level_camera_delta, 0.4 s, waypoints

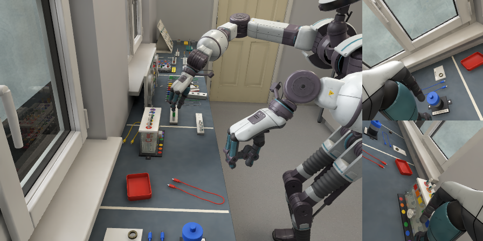R 1 608 1264, -17 99 4, -64 -8 -76, 10, tips 21 37 153, 23 80 155, 9 55 93. L 187 469 636, 0 100 0, 96 0 28, 15, tips 22 -34 153, 23 -83 155, 9 -54 93. Base. Camera 777, 2 48 88, 100 -4 0

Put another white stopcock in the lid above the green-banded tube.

R618573589511499510501t500500500i500500500m500500500 L501500500500500500499t500500500i500500500m500500500
